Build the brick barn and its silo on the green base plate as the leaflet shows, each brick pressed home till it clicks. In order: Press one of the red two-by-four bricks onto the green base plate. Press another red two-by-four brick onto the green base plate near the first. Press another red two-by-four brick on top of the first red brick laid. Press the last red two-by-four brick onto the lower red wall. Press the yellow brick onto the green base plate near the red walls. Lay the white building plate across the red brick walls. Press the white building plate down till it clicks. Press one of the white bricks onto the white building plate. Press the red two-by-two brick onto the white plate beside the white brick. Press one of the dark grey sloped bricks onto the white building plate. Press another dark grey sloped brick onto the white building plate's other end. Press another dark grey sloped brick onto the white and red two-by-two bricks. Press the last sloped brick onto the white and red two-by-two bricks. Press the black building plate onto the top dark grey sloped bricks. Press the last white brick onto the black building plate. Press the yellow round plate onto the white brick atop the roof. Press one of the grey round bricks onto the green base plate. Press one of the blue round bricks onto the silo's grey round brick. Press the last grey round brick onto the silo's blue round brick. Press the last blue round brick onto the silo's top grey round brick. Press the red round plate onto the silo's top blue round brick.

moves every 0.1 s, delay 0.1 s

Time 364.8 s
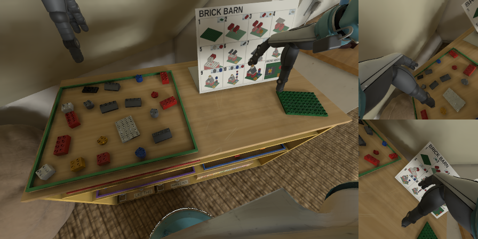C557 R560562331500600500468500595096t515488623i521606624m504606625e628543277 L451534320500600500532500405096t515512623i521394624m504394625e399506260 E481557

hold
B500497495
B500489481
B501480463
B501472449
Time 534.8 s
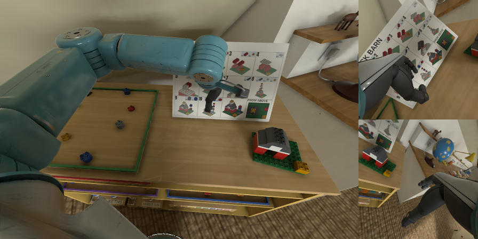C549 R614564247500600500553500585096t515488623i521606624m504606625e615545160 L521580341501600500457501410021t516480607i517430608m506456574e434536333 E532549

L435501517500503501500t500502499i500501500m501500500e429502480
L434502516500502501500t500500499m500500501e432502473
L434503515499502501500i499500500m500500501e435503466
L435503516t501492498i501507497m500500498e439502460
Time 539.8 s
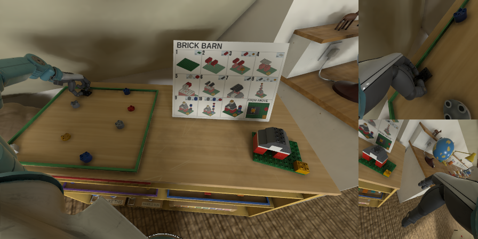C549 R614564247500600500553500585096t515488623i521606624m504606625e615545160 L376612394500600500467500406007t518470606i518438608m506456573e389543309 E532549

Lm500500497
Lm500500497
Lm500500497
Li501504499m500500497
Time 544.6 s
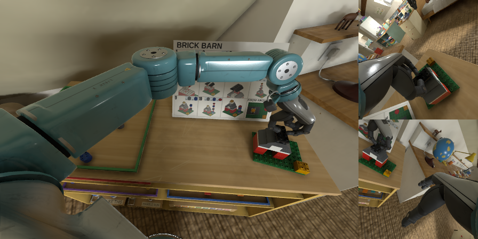C549 R614564247500600500553500585096t515488623i521606624m504606625e615545160 L580588314500600499405500532008t518470607i518438608m507455563e487541321 E532549

Lm500501501
hold
hold
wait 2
L501502502501502500500
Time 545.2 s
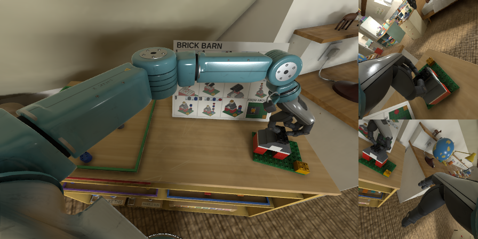C549 R614564247500600500553500585096t515488623i521606624m504606625e615545160 L580588314500600500405500532007t518470607i518438608m507456564e487541322 E532549

L501503503501504500500
L501503502
L501502500
L501501500
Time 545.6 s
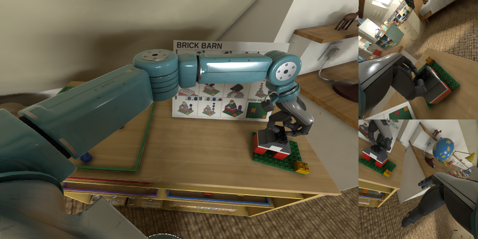C549 R614564247500600500553500585096t515488623i521606624m504606625e615545160 L580590315500600500406500535007t518470607i518438608m507456564e488542321 E532549

L501501500500499500500
L501501499500500500500
L500501499500502500500
L500504499t500496498i501505497m500500501
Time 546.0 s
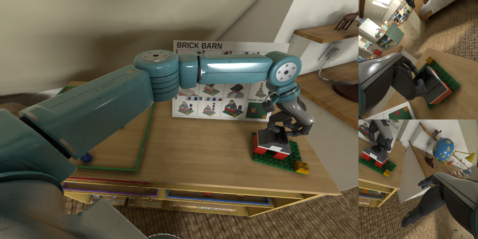C549 R614564247500600500553500585096t515488623i521606624m504606625e615545160 L581590315500600500407500535007t518469607i518438608m507456564e488542321 E532549

L500506500501500501500t500497499i501505498
L499509500501499502500t500496499
L499511500t500495498i501506498m500499499
L499514500500500503500i501507498
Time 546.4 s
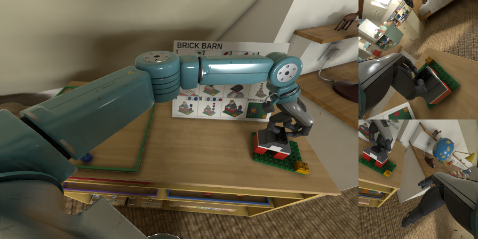C549 R614564247500600500553500585096t515488623i521606624m504606625e615545161 L581590315499600501407499536007t518470607i518438607m507456565e489543320 E532549

L499517500501500503500t500494498m500499498
L499518500t500493497i501508497
L498519500t500492497e501504500
L498519500
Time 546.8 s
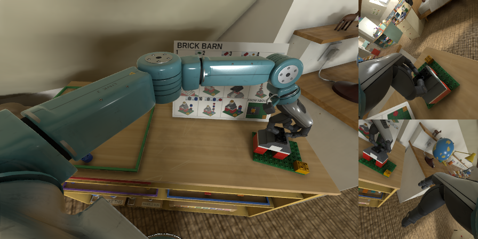C549 R614564247500600500553500585096t515488623i521606624m504606625e615545161 L581591315498600502406498535008t518470606i518438606m507455563e490543320 E532549

hold
hold
L499509500500500501500t500496499i501504500
L500500500499500499500t500500501i500501500
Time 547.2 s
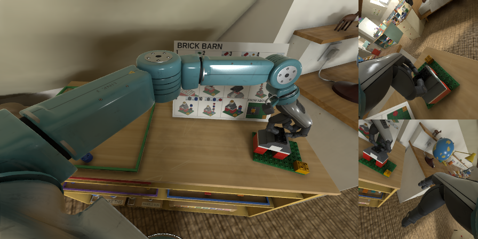C549 R614564247500600500553500585096t515488623i521606624m504606625e615545161 L581591315499600501406498535008t518469606i518437606m507455563e489542320 E532549

L500498500t500501500i500499500
L500498500500500499500t500502499i500498499
Lt500503500i500497500
Lt499505500i499496500m500501503
